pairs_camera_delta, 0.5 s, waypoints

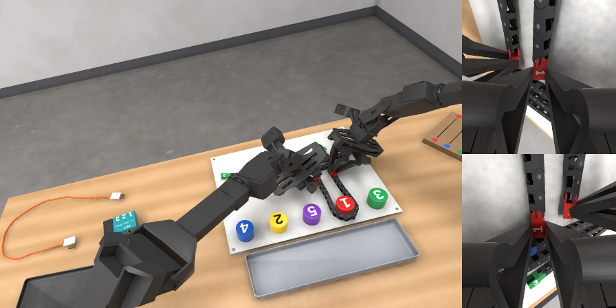R 258 38 775, -44 69 58, -87 -16 -46, 12. L 207 56 759, 62 20 76, -68 63 39, 12. Camera 635, -13 -68 -72

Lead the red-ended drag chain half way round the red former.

R: position x=-3 y=+0 z=-2 rotation rx=-0.2 ry=-0.2 rz=+0.5 grip=+15 | L: position x=-2 y=-2 z=+2 rotation rx=+0.2 ry=-0.1 rz=-0.4 grip=+15
